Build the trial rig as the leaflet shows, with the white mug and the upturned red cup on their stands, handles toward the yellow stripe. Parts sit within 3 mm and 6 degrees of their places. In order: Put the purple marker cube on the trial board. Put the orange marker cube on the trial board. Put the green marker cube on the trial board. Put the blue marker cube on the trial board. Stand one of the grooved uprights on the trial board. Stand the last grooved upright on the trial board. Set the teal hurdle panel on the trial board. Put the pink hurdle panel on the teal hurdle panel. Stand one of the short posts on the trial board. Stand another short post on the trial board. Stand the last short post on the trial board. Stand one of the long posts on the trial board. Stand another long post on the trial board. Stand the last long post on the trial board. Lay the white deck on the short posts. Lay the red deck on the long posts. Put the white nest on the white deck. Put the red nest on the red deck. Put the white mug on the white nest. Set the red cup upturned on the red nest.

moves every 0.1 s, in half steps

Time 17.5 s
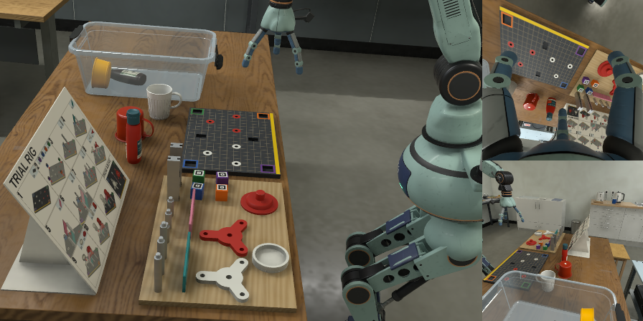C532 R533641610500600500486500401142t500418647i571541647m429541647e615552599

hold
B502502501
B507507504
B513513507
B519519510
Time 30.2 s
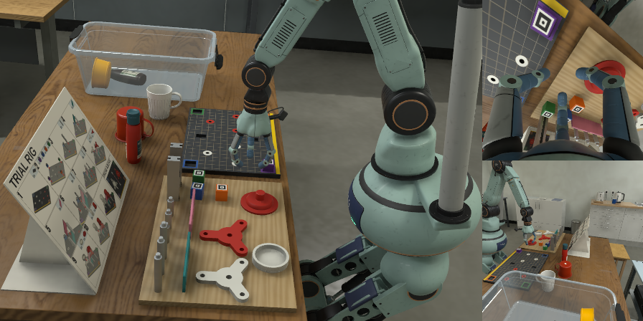C532 R520697569501600500503500400048t500469647i528516647m472516647e566561563

R434492417
R435496415499496502500
R444502428
R458510446500498500500
R471512463
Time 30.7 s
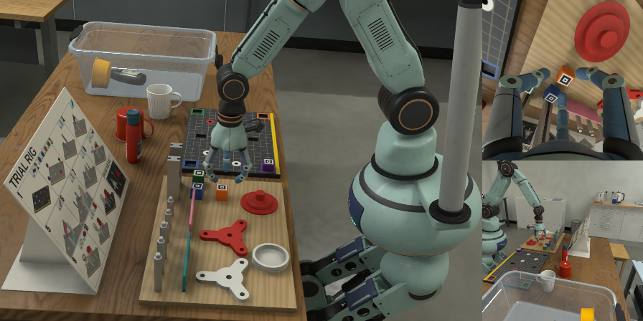C532 R505697550501600501505501400048t500469647i528516647m472516647e558566556

R485512479
R494512491
R497508498
R498504499
hold
hold
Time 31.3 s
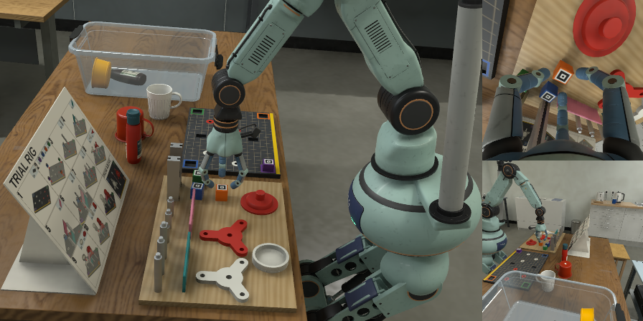C532 R504699548501600500505500400048t500469647i528516647m472516647e556568555

hold
R500512500
R502524501499500502500
R500526500
R500522500
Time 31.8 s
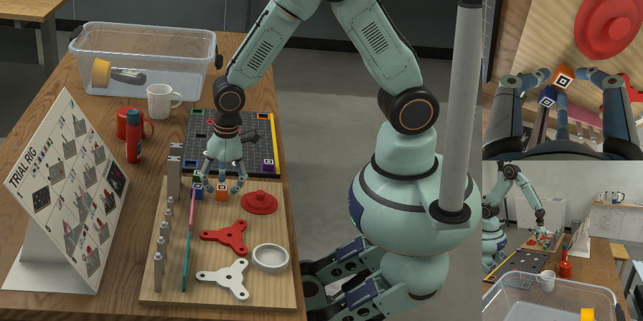C532 R504703548500600500505500400048t500469647i528516647m472516647e553570554

R500516500
R500510500
hold
R500502500
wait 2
Rt500506500i496497500m504498500
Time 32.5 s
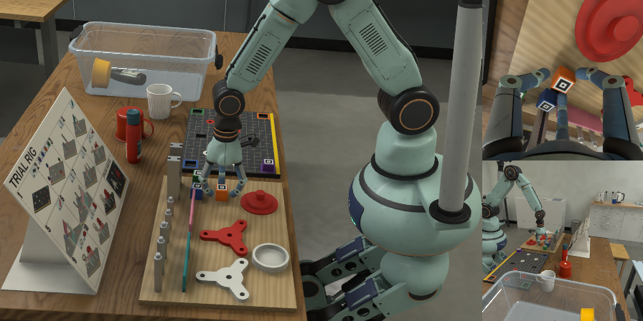C532 R504705548500600500505500400047t500469647i528516647m472516647e552571554

hold
Rt500506500i496497500m504498500
Rt500506500i495498500m504498500
Rt500506500i495498500m504498500
Rt500506500i495498500m504498500
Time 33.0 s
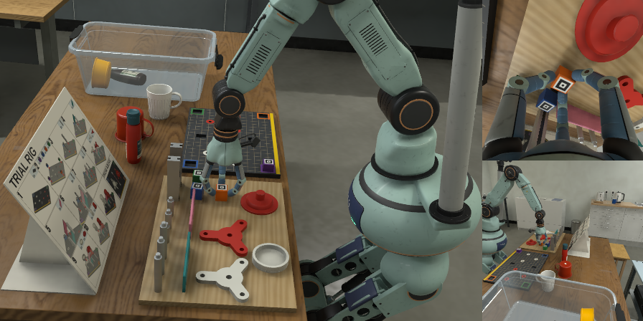C532 R504705548500600500505500400032t500479647i522513647m478513647e552571554

Rt500506500i499500500m502499500
Rt500503498i496497498m504498498
Rt500506496i490494495m510495495
Rt500509495i485491493m515492493
R502498501
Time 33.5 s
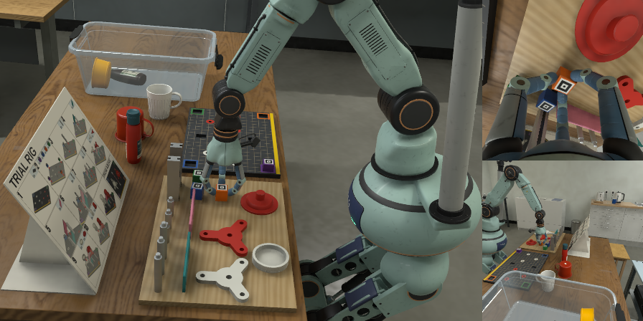C532 R504705548500600500505500400027t500482646i520511646m479511646e552571554

R504486509i485493493
R505472522i485494494
R512470552
R519478583
R524486597500502500500
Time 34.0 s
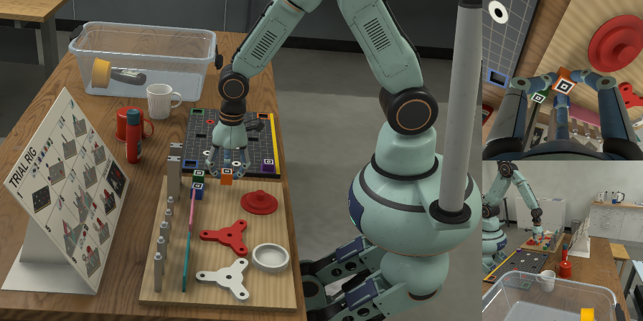C532 R507699561500600499505499400027t500482646i520511646m479511646e557567559

R526492603
R525496605
R526498606
R526498606i485494493m514495494
R526498606503502499500
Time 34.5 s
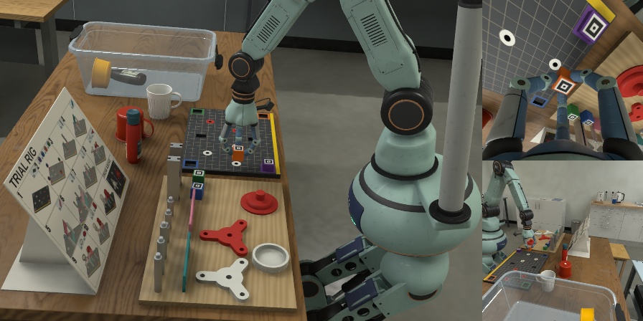C532 R514698590499600499504499400027t500483646i520511646m479511646e560565570

R526498606
R525498605
R526500606
R526500606501502498500
R526498606
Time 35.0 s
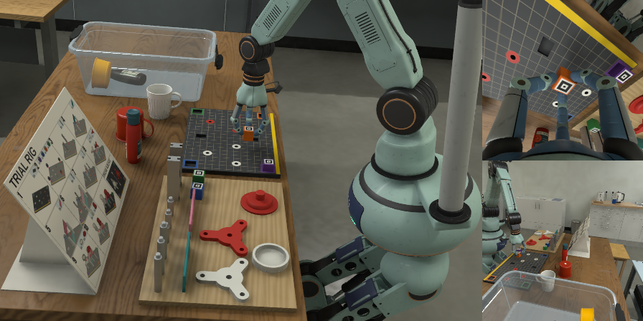C532 R521698619500600499503499400027t500483646i520511646m479511646e562567582

R526498606
R526498603
R526498603502502501500t500507497i484495493m515495494
R525500607
R525502607
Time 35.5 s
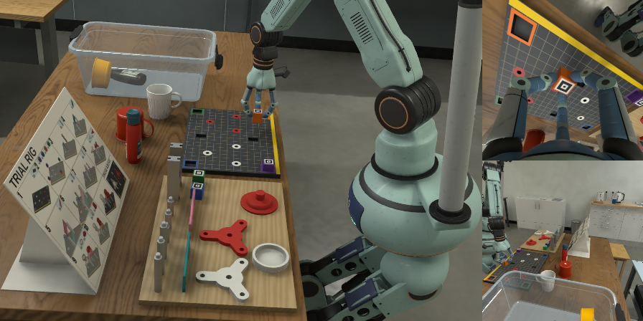C532 R529697647500600499502499400027t500483646i520512646m479511646e563572597

R524504602
R524508597
R522514579
R513518555
R505518529
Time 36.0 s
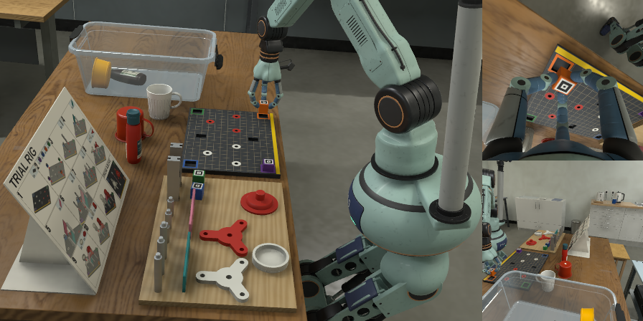C532 R534701668500600499502499400027t500483646i520512646m479511646e564581611

R503516511
R501512503
R500506500
Rt500506498m516496494
hold
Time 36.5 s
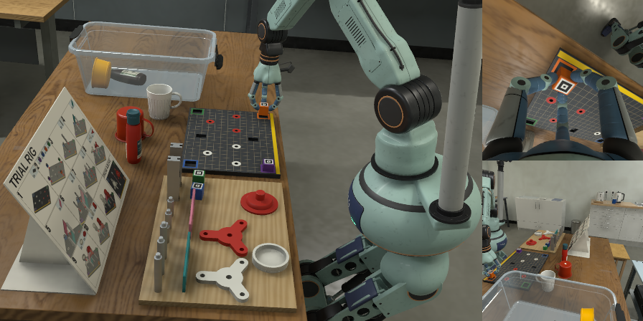C532 R534703669500600500502500400027t500483646i520512646m479512646e564583612

R500500500
hold
R500502500
R501508503
R502512504
R502514504
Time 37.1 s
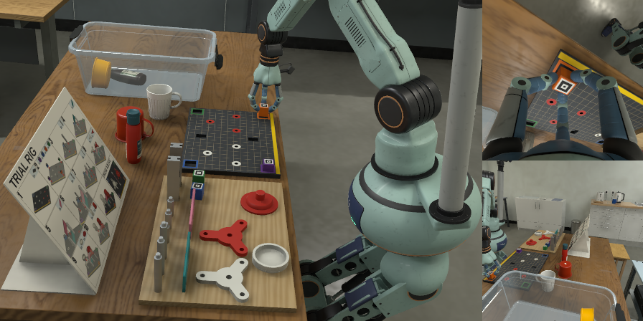C532 R534704670500600500502500400027t500483646i520512646m479512646e564583613

R502512501
R500512500
R500512500
R500510500498500499500
R500508500
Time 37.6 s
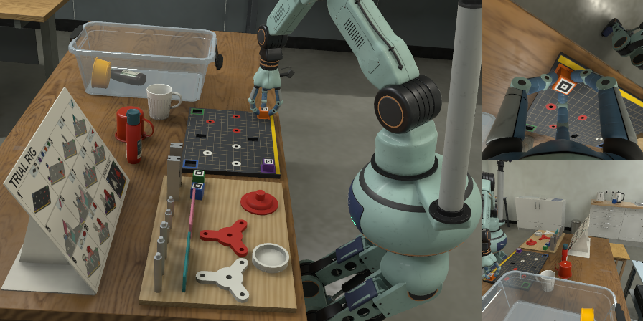C532 R535708670500600499502499400027t500483646i520512646m479512646e563585615

R499506502498500499500
Rt500505498i484496493
R500502500
hold
Rt500503498i488496495m512497495
Rt500501500i496499499m504499499
Rt500499500i501501500m499501500
Rt500497500i503502500m497502500
Rt500495500i504503500m496503500
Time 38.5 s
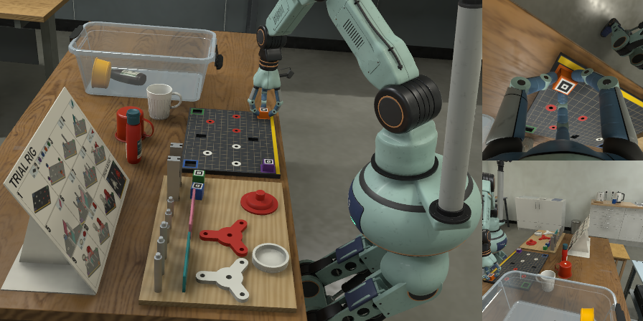C532 R534708670501600499502499400030t500481646i522513646m478513646e563586615

Rt500487500i508505500m492505500
Ri506503500m494503500
Ri503501500m498501500
hold
hold
R500498500
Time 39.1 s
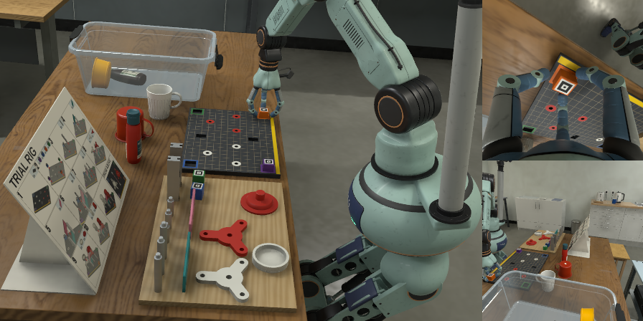C532 R534708670501600499502499400048t500469646i528516646m472516646e562586615

hold
R500496500
R500480500
R497462493500502500500
R483458463500508500500
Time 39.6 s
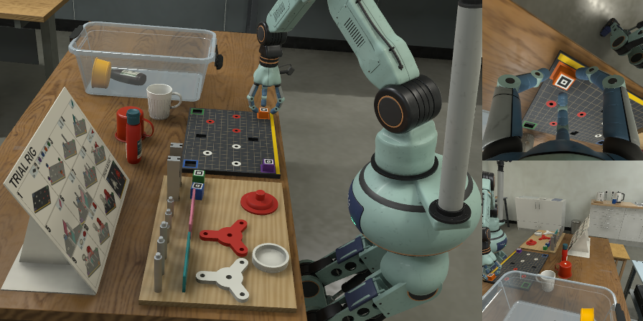C532 R534704669501600499501499400047t500468646i528516646m473516646e563584613

R469464432500514500500
R465474420500524500500
R467486421500532500500
R467494423498536499500
R466494425498538499500
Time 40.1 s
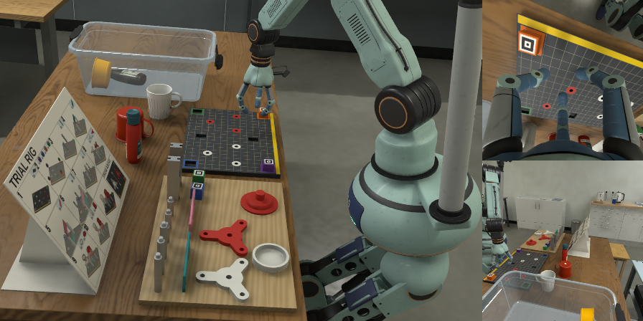C532 R526698649500600499477499403047t500468646i528516646m473516646e562575600

R466494425500538500500
R469496424500536500500
R469498424498536499500
R468498426498538499500
R466496425500538500500
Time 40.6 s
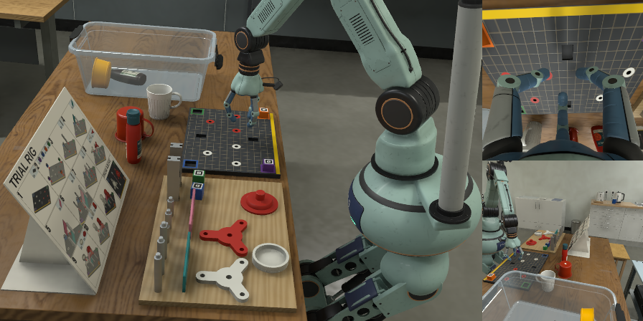C532 R517697629501600499445500417047t500468646i528516646m473516646e559571589

R468496426500536500500
R468496426499536502500
R468496426499538502500
R467496423498538499500
R466496425498538499500
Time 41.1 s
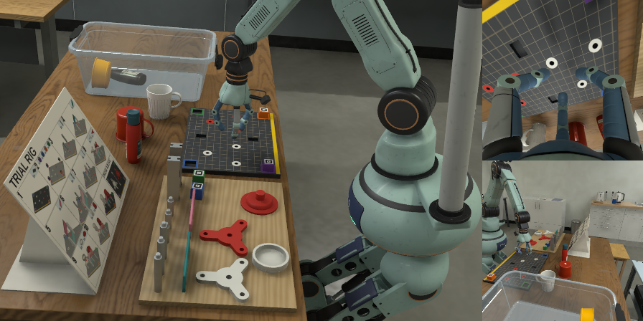C532 R508696608500600500420500441047t500468646i528516646m473516646e557569579

R467498428500536500500
R468498426500536500500
R469496424500536500500
R468496426500538500500
R468498426499538502500
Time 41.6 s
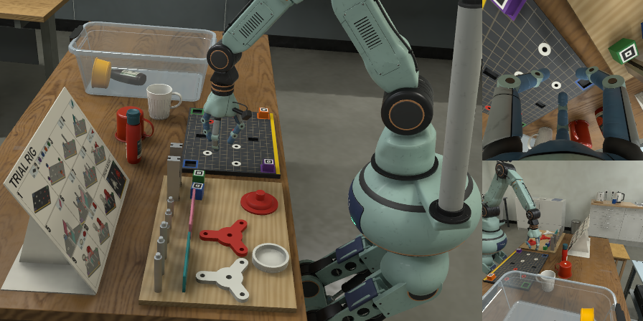C532 R499695588500600500404500472047t500468646i528516646m473516646e555569570

R468498426499536502500
R466500422498536499500
R466504422498532499500
R470510430500524500500
R476514443500514500500
